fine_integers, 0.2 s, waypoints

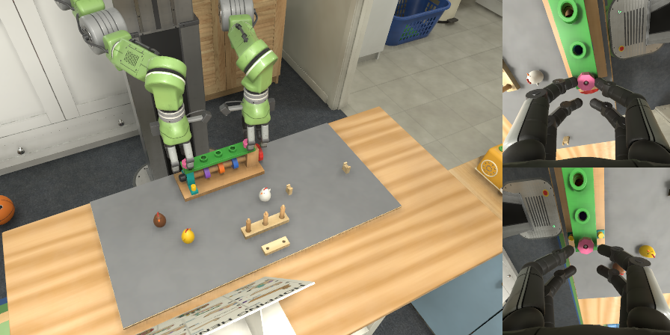R 443 -110 127, -1 -1 -100, 100 -7 -1, 34, tips 18 -25 147, 18 25 146, -18 25 146, -18 -25 147. L 447 102 112, 0 0 -100, -97 25 0, 22, tips 18 19 147, 18 -20 146, -18 -13 145, -18 14 145. Base. Camera 1131 -249 869, -59 30 -75, 43 90 2
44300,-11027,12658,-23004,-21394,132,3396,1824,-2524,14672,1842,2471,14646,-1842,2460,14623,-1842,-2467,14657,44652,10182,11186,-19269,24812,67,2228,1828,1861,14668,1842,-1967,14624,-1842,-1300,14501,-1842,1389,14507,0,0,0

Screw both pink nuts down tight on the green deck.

44715,-11004,12509,-20072,-24114,75,3438,1825,-2541,14654,1842,2526,14636,-1842,2411,14645,-1842,-2463,14649,44642,10183,11150,-19255,24820,74,726,1817,1467,14563,2042,-1381,14438,-1842,-1254,14513,-1842,1401,14502,0,3,-1
